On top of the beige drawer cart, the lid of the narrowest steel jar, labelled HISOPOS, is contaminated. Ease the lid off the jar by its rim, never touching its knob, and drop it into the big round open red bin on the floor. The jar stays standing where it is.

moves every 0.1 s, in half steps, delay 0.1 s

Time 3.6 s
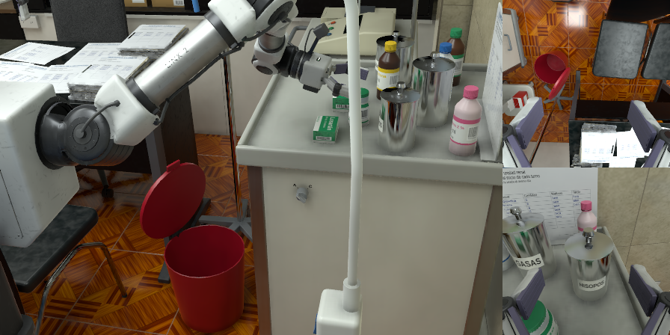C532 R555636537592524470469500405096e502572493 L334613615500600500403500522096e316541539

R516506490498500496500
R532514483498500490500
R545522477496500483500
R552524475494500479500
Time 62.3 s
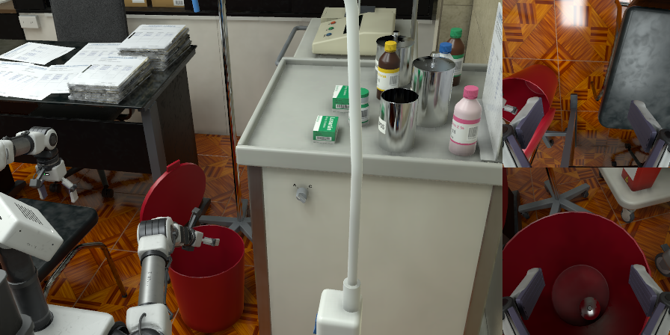C532 R437837659536563569589499454096e419753560 L334757615500600500403500522096e317685540

hold
hold
hold
hold
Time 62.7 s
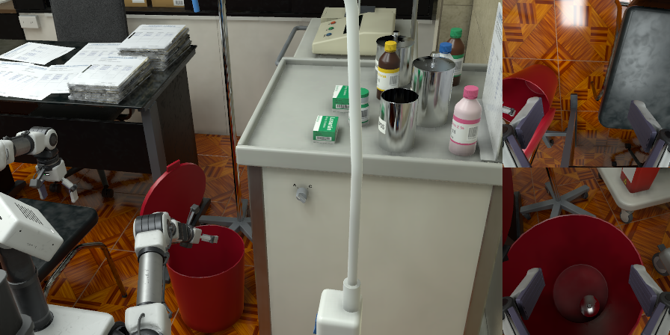C532 R437834658536563568589499454096e418749559 L334757615500600500403500522096e317685540

hold
R499500502
hold
R499500502
hold
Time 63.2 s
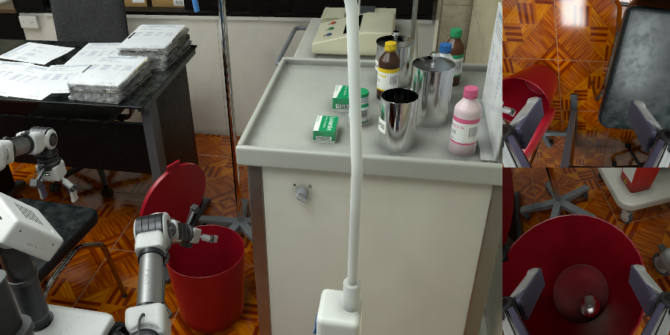C532 R436834658537563568589499453096e418750559 L334757615500600500403500522096e317685539

hold
hold
hold
hold
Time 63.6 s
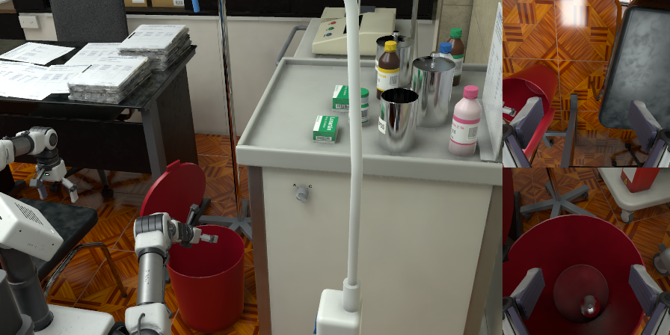C532 R436834658537563568589499453096e418750559 L334757615500600500403500522096e317685539

hold
hold
hold
hold
